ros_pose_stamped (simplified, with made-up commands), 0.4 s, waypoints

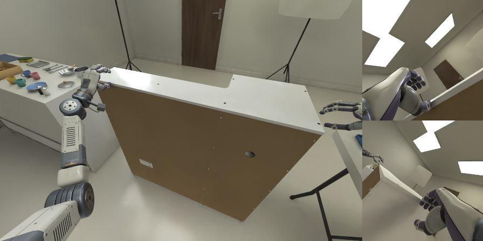R 559 -539 208, 59 49 -64, 49 41 77, 37, tips 15 21 125, 21 75 126, 4 72 125, -13 73 122, -28 75 110. L 785 350 261, 93 -20 -32, -31 7 -95, 39, tips 15 -18 125, 21 -72 125, 4 -72 125, -12 -73 122, -27 -75 109. Base. Head 1 41. Camera 131 1 566, 75 1 -66, 1 -100 0
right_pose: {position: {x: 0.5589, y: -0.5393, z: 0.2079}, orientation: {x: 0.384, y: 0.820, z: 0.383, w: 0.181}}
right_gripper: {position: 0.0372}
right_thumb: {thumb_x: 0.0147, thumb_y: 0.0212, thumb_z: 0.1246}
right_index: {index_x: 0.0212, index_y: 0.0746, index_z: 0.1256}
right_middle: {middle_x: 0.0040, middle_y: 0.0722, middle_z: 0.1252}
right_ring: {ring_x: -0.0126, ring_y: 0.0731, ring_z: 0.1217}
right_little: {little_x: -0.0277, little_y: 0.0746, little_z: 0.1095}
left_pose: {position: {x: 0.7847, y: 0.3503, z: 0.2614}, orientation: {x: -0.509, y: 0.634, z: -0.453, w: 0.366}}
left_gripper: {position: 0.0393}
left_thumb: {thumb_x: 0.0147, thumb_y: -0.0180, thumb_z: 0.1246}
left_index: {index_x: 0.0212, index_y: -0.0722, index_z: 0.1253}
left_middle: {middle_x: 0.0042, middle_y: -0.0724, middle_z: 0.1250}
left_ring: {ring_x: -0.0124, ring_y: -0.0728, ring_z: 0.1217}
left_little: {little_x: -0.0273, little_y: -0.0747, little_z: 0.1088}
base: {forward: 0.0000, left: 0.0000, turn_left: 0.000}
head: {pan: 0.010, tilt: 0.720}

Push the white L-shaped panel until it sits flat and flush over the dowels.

right_pose: {position: {x: 0.5608, y: -0.5398, z: 0.2058}, orientation: {x: 0.384, y: 0.821, z: 0.383, w: 0.179}}
right_gripper: {position: 0.0363}
right_thumb: {thumb_x: 0.0149, thumb_y: 0.0212, thumb_z: 0.1241}
right_index: {index_x: 0.0212, index_y: 0.0725, index_z: 0.1254}
right_middle: {middle_x: 0.0041, middle_y: 0.0713, middle_z: 0.1243}
right_ring: {ring_x: -0.0126, ring_y: 0.0729, ring_z: 0.1217}
right_little: {little_x: -0.0277, little_y: 0.0748, little_z: 0.1095}
left_pose: {position: {x: 0.7782, y: 0.3535, z: 0.2633}, orientation: {x: -0.510, y: 0.628, z: -0.456, w: 0.370}}
left_gripper: {position: 0.0278}
left_thumb: {thumb_x: 0.0159, thumb_y: -0.0292, thumb_z: 0.1236}
left_index: {index_x: 0.0212, index_y: -0.0723, index_z: 0.1254}
left_middle: {middle_x: 0.0041, middle_y: -0.0725, middle_z: 0.1249}
left_ring: {ring_x: -0.0125, ring_y: -0.0732, ring_z: 0.1217}
left_little: {little_x: -0.0274, little_y: -0.0742, little_z: 0.1088}
base: {forward: 0.0004, left: 0.0004, turn_left: 0.000}
